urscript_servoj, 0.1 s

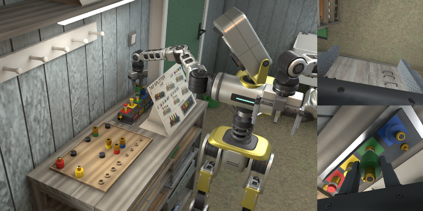R joints 87 146 -111 58 105 -73 -152, -216 -678 948, 0 0 -100, -87 50 0, 35. L joints 152 27 -121 88 -38 98 -131, 381 135 1311, 0 0 -100, 0 100 0, 110. Torso joints 476. Base. Camera 1304 152 1857, -79 -35 -51, -44 90 6
servoj([1.5098, 2.5565, -1.9330, 1.0064, 1.8298, -1.2692, -2.6500]) # right
rq_move(173) # right
servoj([2.6549, 0.4733, -2.1047, 1.5402, -0.6606, 1.7025, -2.2797]) # left
rq_move(0) # left
set_torso([0.476])
set_base([0.000, 0.000, 0.0000])

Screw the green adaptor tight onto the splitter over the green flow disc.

servoj([1.5454, 2.5509, -1.9602, 0.9953, 1.8131, -1.2482, -2.6496]) # right
rq_move(195) # right
set_base([0.000, 0.000, -0.0001])
